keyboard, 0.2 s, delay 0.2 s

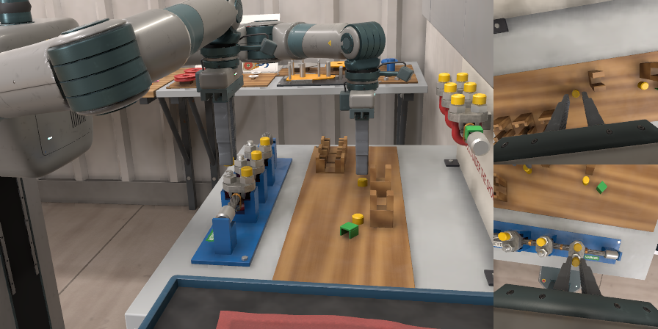R -54 320 985, 0 100 0, -21 0 -98, 20. L 219 403 1121, 0 100 -1, -21 -1 -98, 32. Camera 447, -2 33 95, 100 6 0

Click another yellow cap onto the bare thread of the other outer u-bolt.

R> x19 L> d1 f15
